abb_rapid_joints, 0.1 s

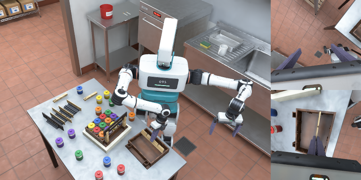R joints 100 8 -108 107 -96 85 53, 402 -33 70, 22 -21 -95, -68 66 -31, 3. L joints 116 66 -96 98 103 -106 32, 432 378 249, 0 0 -100, -1 -100 0, 128. Torso joints 397. Base. Camera 1325 -121 1406, -72 -4 -69, -9 100 4
T_ROB_R: MoveAbsJ [100.3,7.6,-108.0,106.5,-96.2,85.4,53.1], vmax, fine, tool0;
T_ROB_R: g_MoveTo 3.4;
T_ROB_L: MoveAbsJ [115.7,66.3,-96.1,97.7,102.8,-105.7,32.1], vmax, fine, tool0;
T_ROB_L: g_MoveTo 128.0;
Set_torso [396.7];
Set_base [0.0,0.0,0.0];

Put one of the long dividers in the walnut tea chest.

T_ROB_R: MoveAbsJ [99.9,7.4,-108.3,106.4,-96.5,85.1,53.2], vmax, fine, tool0;
T_ROB_R: g_MoveTo 0.0;
T_ROB_L: MoveAbsJ [115.7,66.3,-96.2,97.6,102.8,-105.7,32.1], vmax, fine, tool0;
